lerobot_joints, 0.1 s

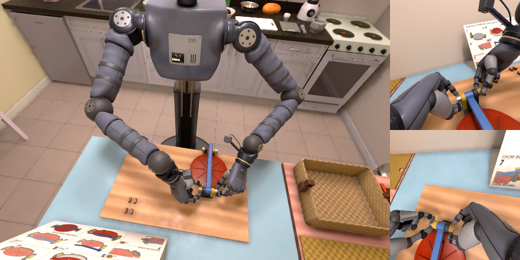R joints 55 15 -73 76 66 -57 81, 532 92 73, -42 66 -62, 81 -4 -59, 11, tips 13 28 124, 17 64 124, 7 45 63, -10 43 55, -22 42 50. L joints 20 52 -48 107 26 -26 62, 531 166 74, 19 -51 -84, -97 4 -25, 6, tips 16 -31 124, 16 -60 125, 7 -45 63, -10 -43 56, -22 -42 51. Torso joints 813. Camera 811 55 770, -64 1 -77, -5 100 5
{"right_j1.pos": 54.9, "right_j2.pos": 15.1, "right_j3.pos": -73.2, "right_j4.pos": 76.0, "right_j5.pos": 66.1, "right_j6.pos": -57.3, "right_j7.pos": 80.8, "right_grip.pos": 12, "right_thumb_x.pos": 13.3, "right_thumb_y.pos": 28.3, "right_thumb_z.pos": 123.9, "right_index_x.pos": 17.1, "right_index_y.pos": 63.6, "right_index_z.pos": 124.4, "right_middle_x.pos": 6.6, "right_middle_y.pos": 45.4, "right_middle_z.pos": 62.7, "right_ring_x.pos": -10.0, "right_ring_y.pos": 43.1, "right_ring_z.pos": 55.3, "right_little_x.pos": -21.9, "right_little_y.pos": 42.1, "right_little_z.pos": 50.2, "left_j1.pos": 20.4, "left_j2.pos": 52.0, "left_j3.pos": -47.6, "left_j4.pos": 106.9, "left_j5.pos": 26.5, "left_j6.pos": -26.3, "left_j7.pos": 61.6, "left_grip.pos": 7, "left_thumb_x.pos": 16.2, "left_thumb_y.pos": -31.2, "left_thumb_z.pos": 123.7, "left_index_x.pos": 16.4, "left_index_y.pos": -60.5, "left_index_z.pos": 124.9, "left_middle_x.pos": 6.9, "left_middle_y.pos": -44.6, "left_middle_z.pos": 62.7, "left_ring_x.pos": -9.7, "left_ring_y.pos": -42.8, "left_ring_z.pos": 55.7, "left_little_x.pos": -21.9, "left_little_y.pos": -42.0, "left_little_z.pos": 50.7, "t1.pos": 813.4}

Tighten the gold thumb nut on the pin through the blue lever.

{"right_j1.pos": 53.2, "right_j2.pos": 17.8, "right_j3.pos": -75.4, "right_j4.pos": 83.9, "right_j5.pos": 52.0, "right_j6.pos": -52.4, "right_j7.pos": 87.7, "right_grip.pos": 13, "right_thumb_x.pos": 13.3, "right_thumb_y.pos": 27.0, "right_thumb_z.pos": 124.0, "right_index_x.pos": 16.9, "right_index_y.pos": 64.4, "right_index_z.pos": 124.4, "right_middle_x.pos": 6.6, "right_middle_y.pos": 45.4, "right_middle_z.pos": 62.8, "right_ring_x.pos": -10.1, "right_ring_y.pos": 43.4, "right_ring_z.pos": 55.2, "right_little_x.pos": -21.4, "right_little_y.pos": 42.1, "right_little_z.pos": 50.1, "left_j1.pos": 20.5, "left_j2.pos": 51.9, "left_j3.pos": -47.6, "left_j4.pos": 106.7, "left_j5.pos": 26.5, "left_j6.pos": -26.2, "left_j7.pos": 61.5, "left_grip.pos": 0, "left_thumb_x.pos": 17.7, "left_thumb_y.pos": -53.7, "left_thumb_z.pos": 115.7, "left_index_x.pos": 18.9, "left_index_y.pos": -42.0, "left_index_z.pos": 117.9, "left_middle_x.pos": 6.9, "left_middle_y.pos": -44.4, "left_middle_z.pos": 63.3, "left_ring_x.pos": -10.2, "left_ring_y.pos": -42.4, "left_ring_z.pos": 55.9, "left_little_x.pos": -21.2, "left_little_y.pos": -41.1, "left_little_z.pos": 51.4, "t1.pos": 813.3}
